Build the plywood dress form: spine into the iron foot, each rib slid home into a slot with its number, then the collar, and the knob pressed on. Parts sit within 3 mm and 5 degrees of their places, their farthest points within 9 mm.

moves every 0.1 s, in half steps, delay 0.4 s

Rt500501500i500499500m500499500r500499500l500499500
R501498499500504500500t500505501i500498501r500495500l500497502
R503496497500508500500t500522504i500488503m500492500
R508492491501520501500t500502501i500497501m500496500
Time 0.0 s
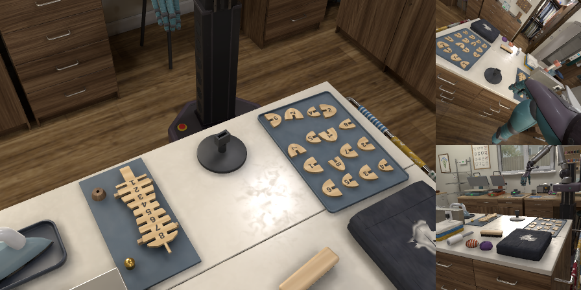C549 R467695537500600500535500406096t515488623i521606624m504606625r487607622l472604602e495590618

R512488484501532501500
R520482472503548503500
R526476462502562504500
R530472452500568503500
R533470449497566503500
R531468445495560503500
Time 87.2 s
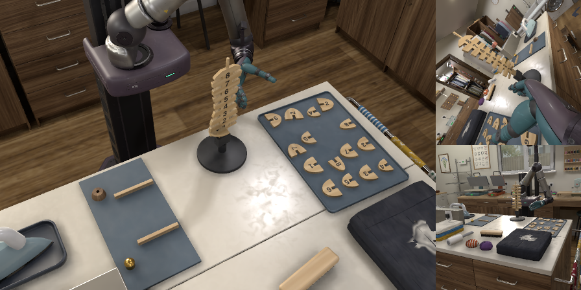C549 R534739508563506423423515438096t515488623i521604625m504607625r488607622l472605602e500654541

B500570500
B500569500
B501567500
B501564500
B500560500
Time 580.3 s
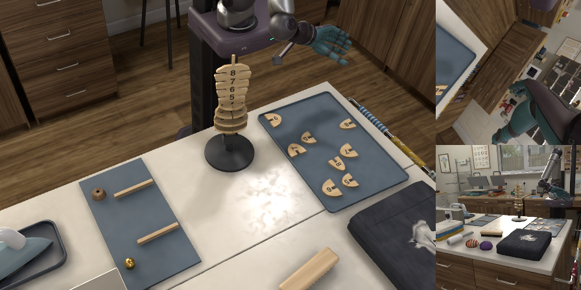C549 R595721522587538468520533592096t515488623i521606624m504606626r487607622l471604602e535625572

R411596377530446511500
R409590380533448508500
R418584394530456505500
R430576413526464504500
R450562442517476502500
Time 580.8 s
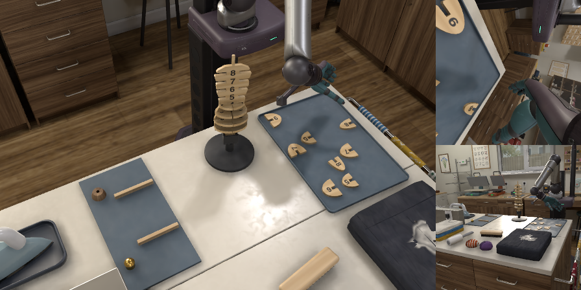C549 R587743505581559500484521596096t515488623i521606624m504606626r487607622l471604602e552643543

R470546465510486501500
R485528484
hold
R499504499500498500500
hold
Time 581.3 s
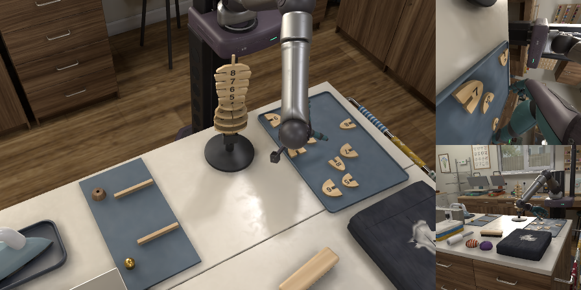C549 R572759487573559534456502590096t515488623i521606624m504606626r487607622l471604602e551674517

hold
hold
hold
Ri499500500m500493500r500499500
Ri497500500m500469495r500480501l501492504
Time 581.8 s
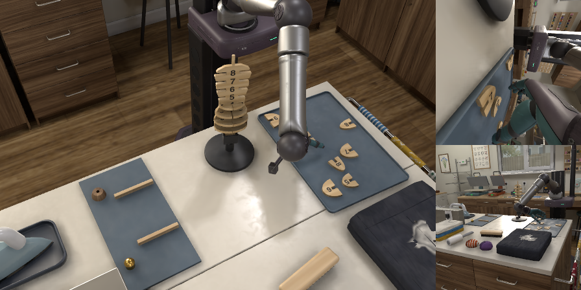C549 R570762485572558538453500588096t515488623i521606624m504606626r487607622l471604602e550679514

Ri495500500m501447475r501448487l504463506
Ri495500499m502450459r502438457l507439486
Rm503472458r502461448l506447457
Rr501487465l501476456
Rm500499490l501497476
Rm500500496r501500498l501502492
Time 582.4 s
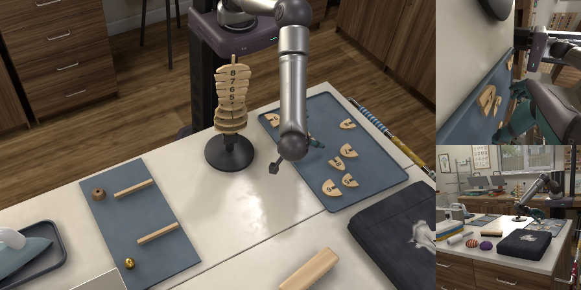C549 R570762485572559538453500588086t515488623i518606624m503571618r488580621l473590608e550679514

R499500501i500504499r501500498l501501496
Rr500500498
Rr500501497
Rr500500498
Rr500500498
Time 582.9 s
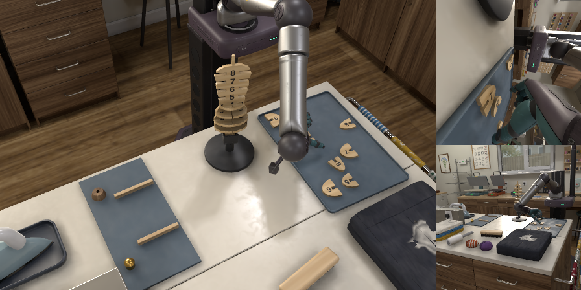C549 R570762485572559538453500588070t515488623i515602625m506544575r490539570l478538563e550679514

Rr500500499
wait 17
Rt500506501i500497501
Rt500518502i500489502
Ri500487501
Rt500513500i500487500
Rt500505500i500489500
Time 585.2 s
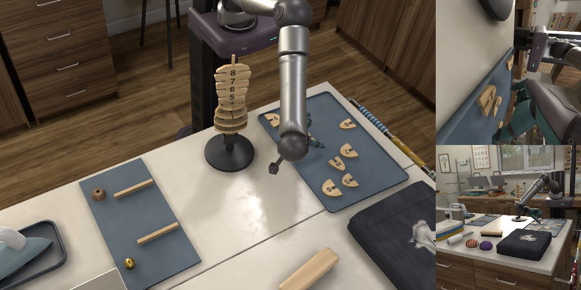C549 R570763485572559538453500588071t515488623i515606624m506544574r490540566l479539560e550679514

Rt500505500i500494500
Rt500504500i500499500
Rt500508500i500496500m500500499r500501499l500500499
Rt500499500i500498500m501500500r500501500
Rt500503500i500493500m500500499r500500499
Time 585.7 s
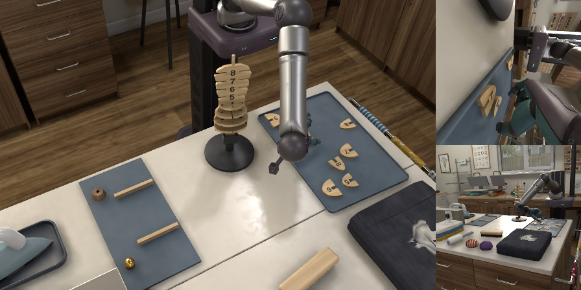C549 R570763485572559538453500588042t515508624i515586625m506544574r490540566l479539560e550679514

Rt500498500i499500500m500500501r500500501l500500501
Ri500501500
Rt500498500
Ri500501500
hold
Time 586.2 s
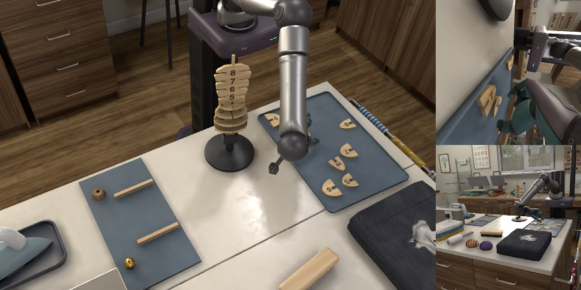C549 R570763485572559538453500588036t515512625i515582625m506544574r490540566l479539559e550679514

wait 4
R499502501
R499510501
R499520501
R499528501
R500530503
R500526503
R500518503
hold
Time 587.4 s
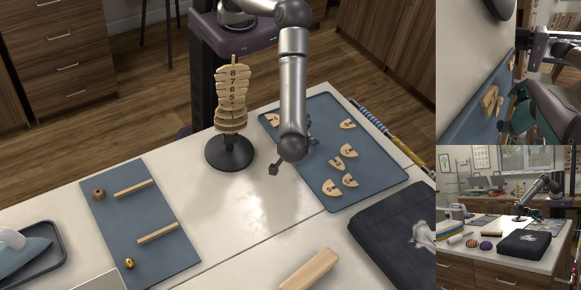C549 R570764485572559538453500588037t515511625i515583625m506544574r490540567l479539560e550680514

hold
Rt502503500i501496500
Rt502505500i501495500
hold
Ri501495500
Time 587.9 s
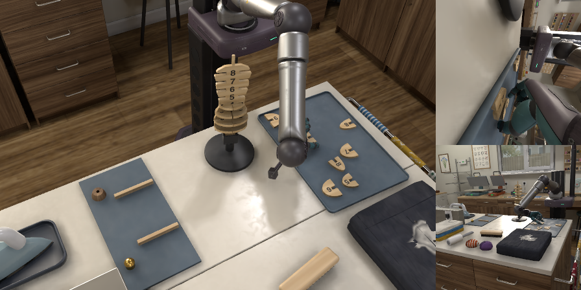C549 R571768485572558538453500588037t513511624i514583625m506544574r490540567l479539560e550683513

Rt502504500i501495500
Ri501495500
Rt503504500i502500500
Rt503504500
Rt503504500
Rt502504500
Rt502504500
Rt502504500
Rt502504500
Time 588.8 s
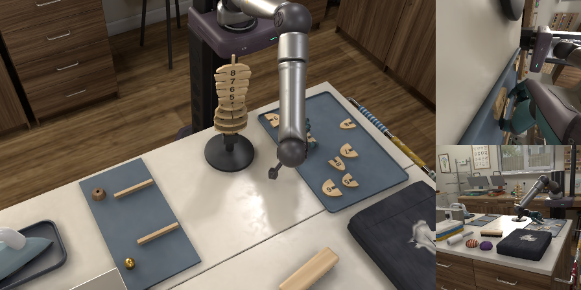C549 R571768485572558538453500588031t513516624i514581625m506544574r490540567l479539560e550683513

Rt502504500
Rt502504500
Rt502504500
Rt502504500
Rt502501500i501498501
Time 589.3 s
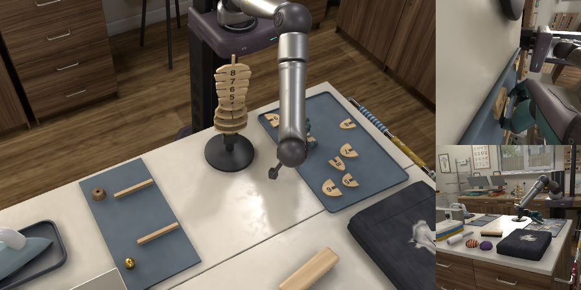C549 R571768485572558538453500588028t513519624i514581625m506544574r490540567l479539560e550683512

Rt503505499i502493500m500500499r500500498l500500499
Rt503509498i502489499m500500497r500500497l501500497
Rt503511498i502488499
Rt503511498i502487499m500500497r500500497l501500497
Rm500500497r500500497
Rm500500497r500500497l500500498
Rm500500497r500500497l500500498
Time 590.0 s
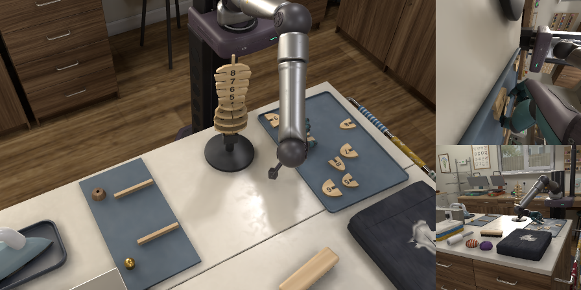C549 R571768485572558538453500588025t513522624i514580625m506544573r490540565l479539559e550683512

hold
Rm500500497r500500497l500501498
hold
R499496501m500500497r499501498l500501498
R499486501
R500470506496502502500
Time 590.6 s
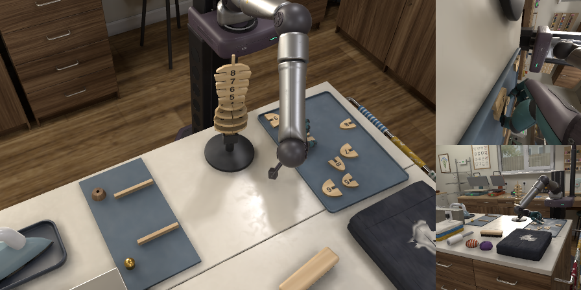C549 R571768485572558538453500588024t513522624i514580625m506544567r491540559l479540554e550683512

R502452510492504503500t501511498m500501498r500501499l500501499
R507440525482508508500
R515436543472514513500
R522432571460522521500r500502499
R529430596452530524500
R531432624449536527500
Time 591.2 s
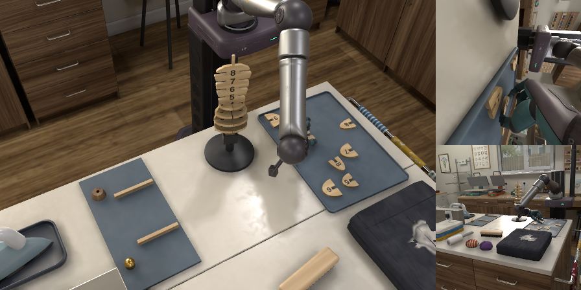C549 R571766485572559538453500589024t515522624i515579625m506544564r490541557l478541552e551680514

R531438646450538525500
R527450659459536519500
R522460662468534512500
R515472648479528505500
R508482628486520501500
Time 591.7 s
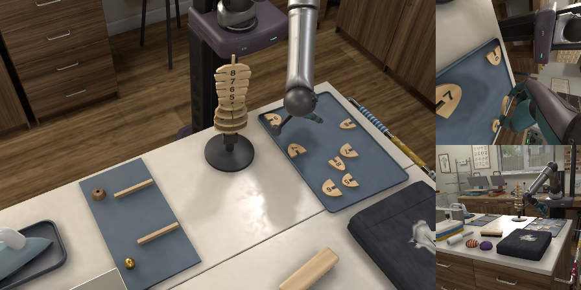C549 R575753497567574510466519592025t514522624i515579625m506545562r490543556l478542551e557652536

R504490598493514499500
R502494569497508497500
R499496543
hold
hold
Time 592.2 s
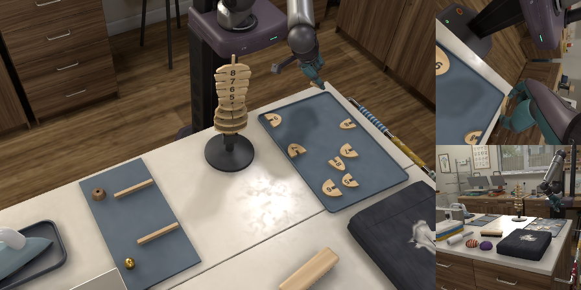C549 R580746524559578479483537592025t514522624i515579625m506545562r490543556l478542551e548629570

hold
hold
hold
B500496500
B499488500
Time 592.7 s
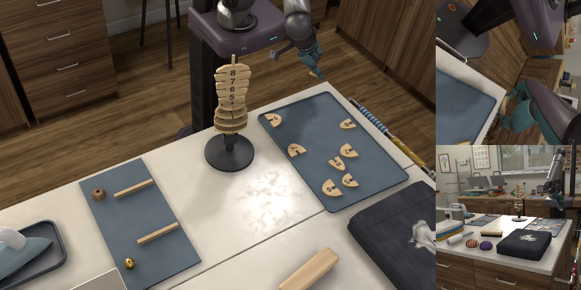C549 R581745533559577476487538592025t514522624i515579625m506545562r490543556l478542551e542626576

B497478500
B495468499
Rt499511498 B494458499
B494450499
B494444499
B493439499
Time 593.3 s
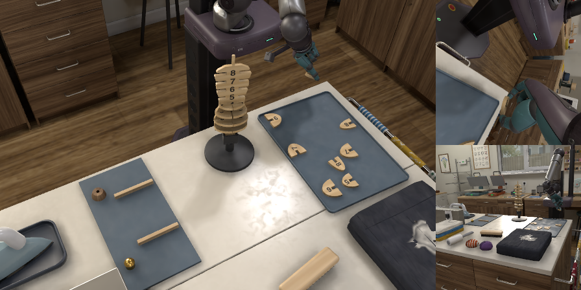C549 R577745531559577476487538592025t514522624i515579625m506545562r490543556l478542551e538626574

B492434499
B491431499
Rt502511498 B490429498
B491429498
B491431498
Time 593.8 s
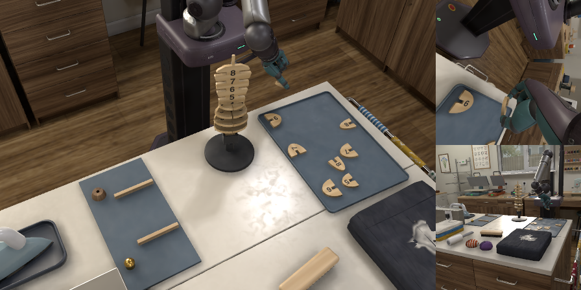C549 R549745519559577476487538592025t512522624i515579625m506545562r490543556l478542551e513626564

B492434499
B492439499
B493444499
B494451499
B495459499
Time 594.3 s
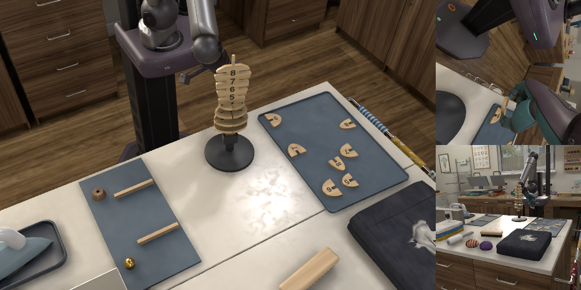C549 R514745505559577476488538592025t513522624i515579625m506545562r490543556l478542551e479626550

B496469500
B497479500
B499489500
hold
hold
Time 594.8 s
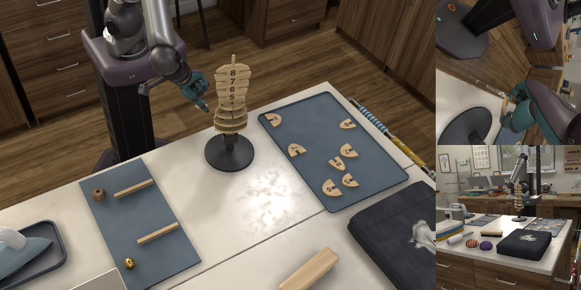C549 R489745494559577476488538592025t513522624i515579625m506545562r490543556l478542551e453626539

hold
hold
hold
R495494493501504501500
R495484485506508503500
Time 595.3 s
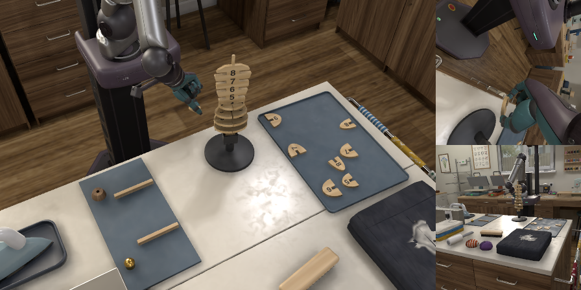C549 R486745493559577476488538592025t513522624i515579625m506545562r490543556l478542551e448626536

R490464464516512501500
R484442443525512496500
R481412419536504484500
R479390403544492472500
R485378400546480458500
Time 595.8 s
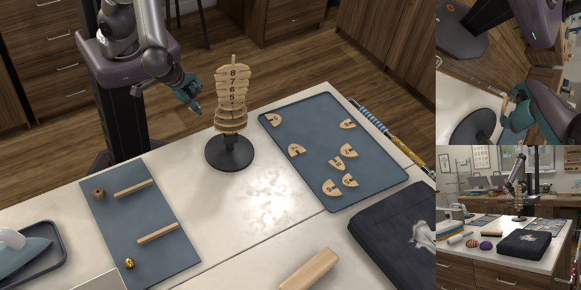C549 R486744492558578476490536593025t513522624i515579625m506545562r490543556l478542551e448626536

R498380407546472452500
R517398427538470451500e503548389
R538418448530474457500e488538409
R544444472520482469500e480524439
R542466489t502511498e483512466
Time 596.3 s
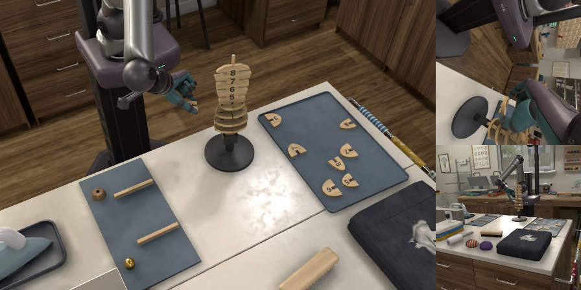C549 R483726477568573496491514599025t513522624i515579625m506545562r490543556l478542551e451630525

R530484497
hold
hold
R501498501500500497500
hold
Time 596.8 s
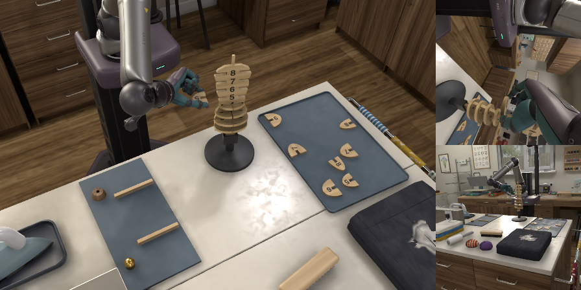C549 R491713469581556517479501598025t514522624i515579625m506545562r490543556l478542551e450636510

hold
R506500503
R511500502e496500496
R520500502e491500495
R523500502e490500493
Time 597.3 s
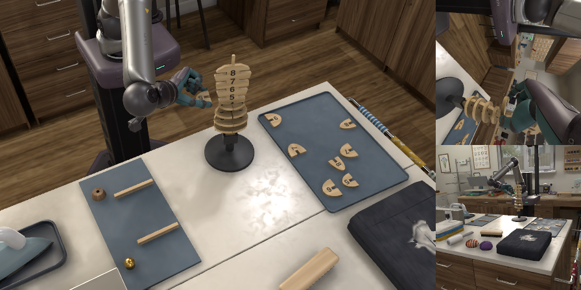C549 R492712469582555517479501598025t514522624i515579625m506545562r490543556l478542551e449637509

R523498502
R521498503
R521498503
R520498505499500501500
R517496505499500504500
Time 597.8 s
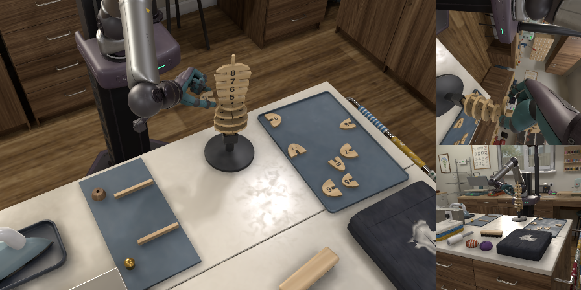C549 R495712469582554517479501598025t514522624i515579625m506545562r490543556l478542551e449637508

R514496505
R510496504499500504500
hold
hold
hold
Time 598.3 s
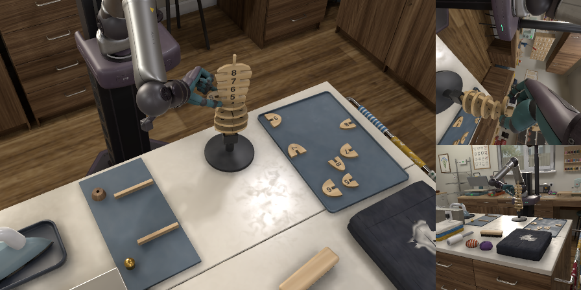C549 R499712470582555517479501598025t514522624i515579625m506545562r490543556l478542551e449637508

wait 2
R497500503t500508499i501491499
Rt500503500i500497500
Rt500499500i500501500
Rt500497500i500504500
Rt500495500i500505500
Rt501489500i500507500m500499505r500498504l501498502
R499498501t501492500i500501500m500499506l501497503
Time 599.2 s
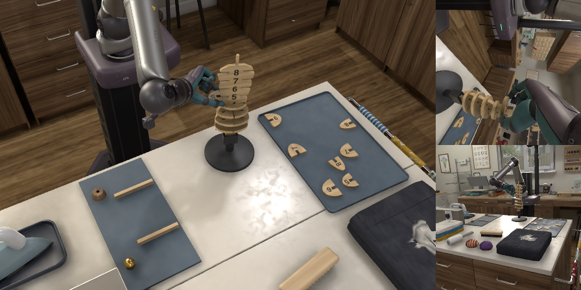C549 R500712470581557517479501598026t514521624i515579625m506545562r490543556l478542551e450636509

Rm500500506r500498507l500498506
Rm500500506r500500504
Rm500500506r500500504l500500503
R496498502t500494500i500506500l501500502
R487498499t500482500i500517500r500500502
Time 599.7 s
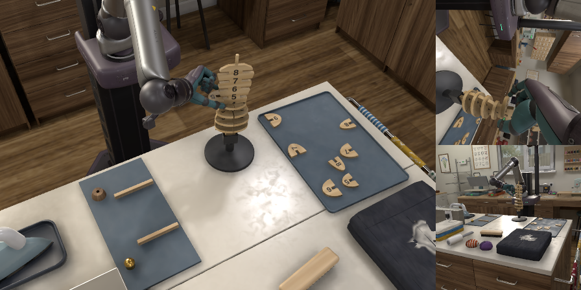C549 R500712470581557517479501598038t515511625i515586626m506544566r490541559l479540553e450636509

R474498499t500479499i500518499l500500502
R454496494i500513498r500499501l500500501
R440492489501502499500r500499501
R435490477507512501500
R439486466511524502500e468500485
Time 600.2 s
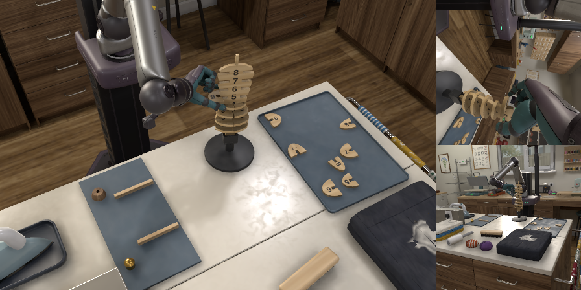C549 R500712470581557517479501598051t515502625i515592626m506544574r490541565l479539558e449636509

R447482455521540503500e459500480
R452476446529552504500e445498480
R454472440534562504500e442496483
R457470440537568501500
R460468446540572498500
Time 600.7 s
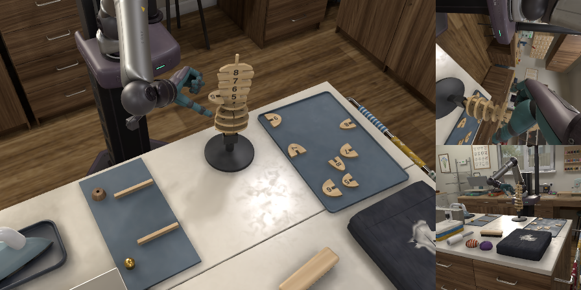C549 R491711467581557514484498599070t515488623i515603624m506544574r490540566l479539559e446636508

R463466451539572495500
R466466456541572494500
R469466459541572491500
R470466465540572488500
R473466470537572485500
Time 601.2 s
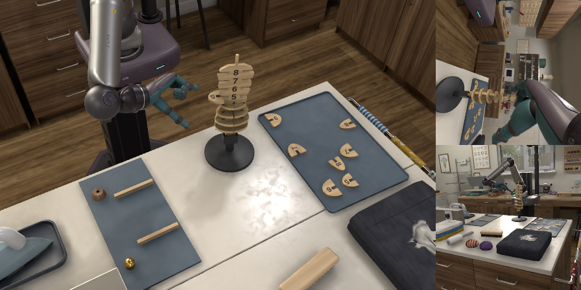C549 R482706455582557494522477595070t515488623i515603624m506544574r490540566l479539559e436635506

R473466476537572482500
R478466480536572481500
R478468486534572477500
R480468490534572474500
R481468497531572471500
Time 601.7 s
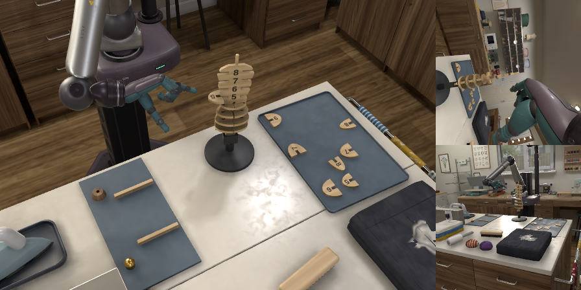C549 R476700446577557472559453565070t515488623i515603624m506544574r490540566l479539559e432631512

R483468501531572469500
R486468506528570466500
R488470511525570463500
R488470516523570462500
R491472522522570461500
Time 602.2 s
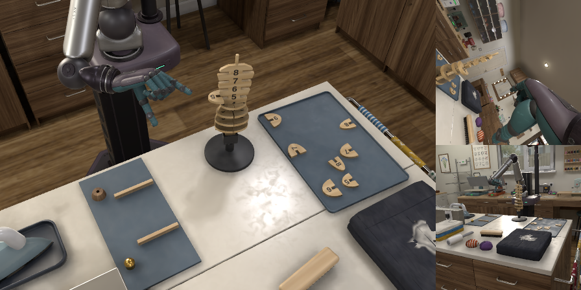C549 R473694442568556452571434524070t515488623i515603624m506544574r490540566l479539559e429626525

R493474529519568458500
R496478534516566458500
R498482538512564457500
R499486540512562457500
R502488545509560454500
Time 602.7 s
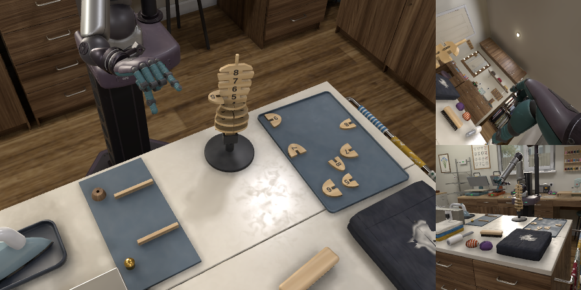C549 R470687443552551431552417477070t515488623i515603624m506544574r490540566l479539559e426622545

R504492549507558453500
R509494556504558450500
R512500562501560448500
R518506570498560445500
R524514578495558442500
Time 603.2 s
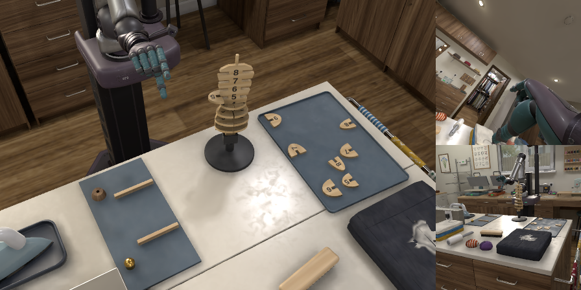C549 R470683449534545417512411457070t515488623i515603624m506544574r490540566l479539559e421622558

R531522585492556437500
R539532591489550434500
R548542594484544431500e637530410
R558556595481536429500e652540432
R567568590478528426500e662550466
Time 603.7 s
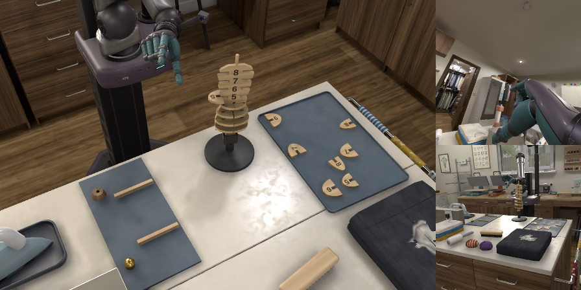C549 R473682461516536408465415461070t515488623i515603624m506544574r490540566l479539559e424622551

R574582582475520423500e664558491
R579594568473510422500e658564518
R582606549473500422500e648570539
R579608528478492426500e629570554
R571602507481486434500e605564557
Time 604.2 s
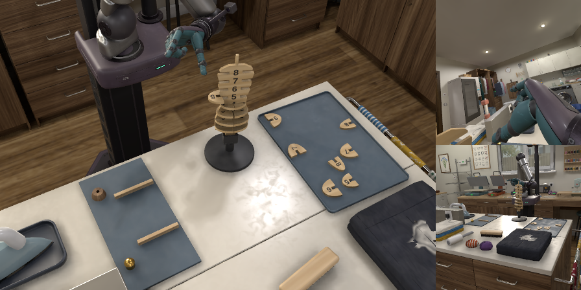C549 R482690478504524403423439482070t515488623i515603624m506544574r490540566l479539559e448626536

R558586493487484448500e577554540
R540560482492486464500e551538521
R523538480496490478500e529524504
R511518485
hold
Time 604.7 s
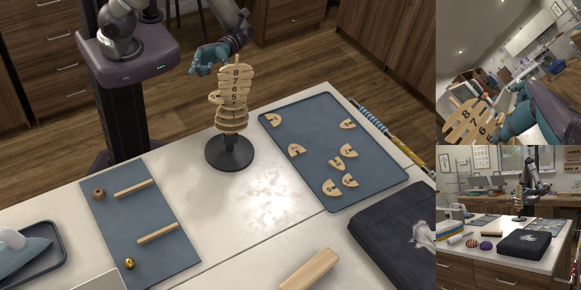C549 R496707486509507401403476490070t515488623i515603624m506544574r490540566l479539559e476639541

hold
hold
hold
hold
hold
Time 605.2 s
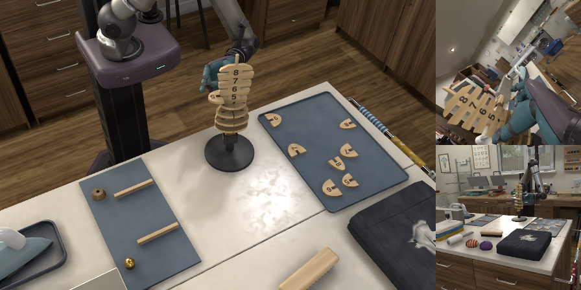C549 R504716483516499401401496484070t515488623i515603624m506544574r490540566l479539559e482644544

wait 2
Ri501503499
Rt500497499i501507498m500501505r500500501
Rt499489495i503515493m499510522r499500512l500499505
Rt499482490i504518490m497544539r496523541l499507530
Rt500481487i505518487m498577529r494565545l495541545
Rt499487489i503511490m499573508r497581524l488578523
Rt501494494i502507493l491576492
Rt501497496r503525492
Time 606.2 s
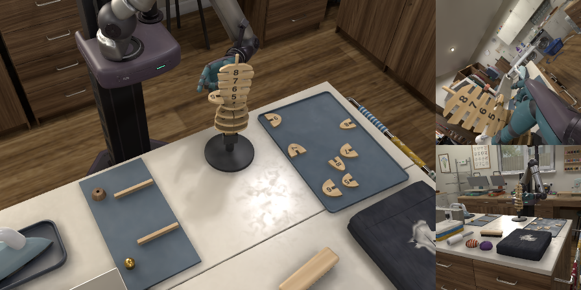C549 R504717483516499401401496484086t515481620i517614620m505549591r490539575l479538564e482644544

Rr502514493l502510491
Rt500504503i500493505m500494505r501499503l504493507
R500498494t500512510i500488510m500488510r500491508l503489510
R502498486500498500500i500488509m500488509r500488509l501490509
R506498473499498501500t500510507i500488508m500488508r500489507l500495504
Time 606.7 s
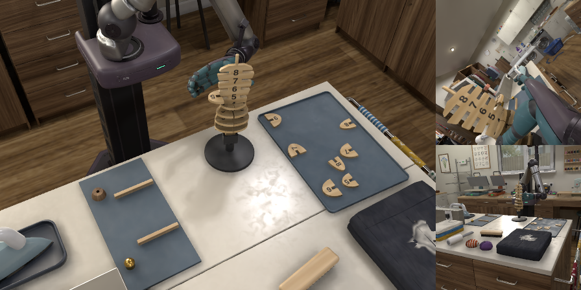C549 R504717483516499401401496484096t515464607i521630607m504629609r487623609l468622587e482644544

R509496463499498504500t500506504i500495504m500495504r500496503l500497502
R510496456499498504500t500505502i500496502m500495503r500496502
R512496454499498504500t500504502i500496502m500497502
R509496460t500503502m500498501
R507498468500498503500t500506501i500492503m500495501r500500501
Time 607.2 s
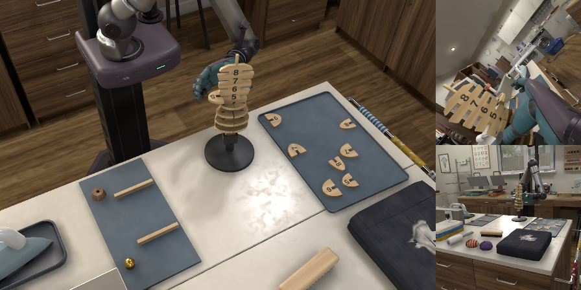C549 R505716481517499402402496483096t515477617i521614619m504614621r488613618l472609599e482644543

R503498479t500499500i500500501m500499500
R499498489t500505502i500501500m500499501r500498502l500498501
R496498496500498497500t500515504i500496501m500497501
R490498499500500494500t500521504i500491502m500494501r500496502l500497502
R489498498504500496500t500496499i500501500m500498501
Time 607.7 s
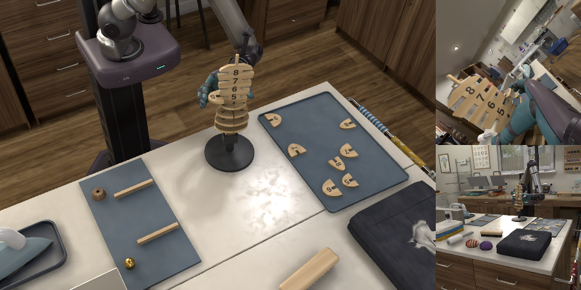C549 R507716473518499402402493482096t515485621i521607622m504609623r488612619l472608599e483646540

R491498495507500495500t500503501i500496502r500496501l500497502
R494498495507500498500t500517502i500489503m500497500
R497498495t501527503i500487503m500494500l500499501
R497498497t501523503
Rt500493499i500495503m500504501r500502500l500501500
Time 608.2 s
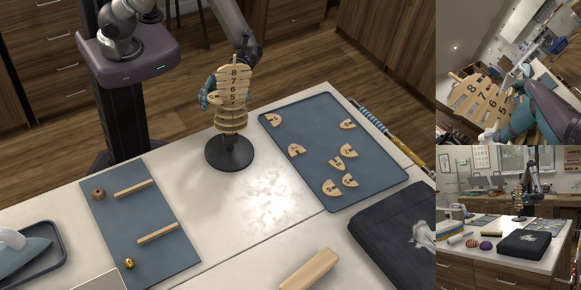C549 R507716472519499402402495482096t515489623i521608622m504606624r488607622l472605602e483645539

Rt500490498l500501499
Rt500490497i500496502
hold
Rt499500500
Rt500499500i500503499m500503499r500503498l500504498
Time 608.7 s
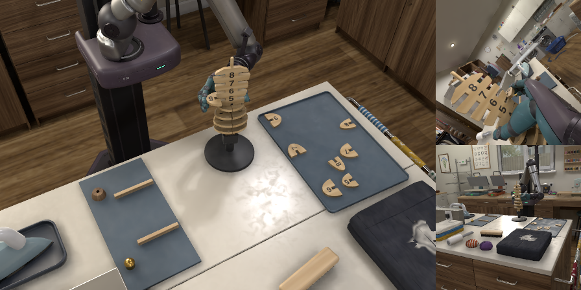C549 R506716471518502402402496481096t515491624i521608623m504604625r488606622l472604603e482644539

R500498500501500501500i500504498m500503498
R501498499501502501500l500504498
R503498497503502503500i500503498l499504497
Rt500505502i500499501m500496502r500496502l500499501
R501498499501502501500t500510503i500495502m500498501r500492502l500496503
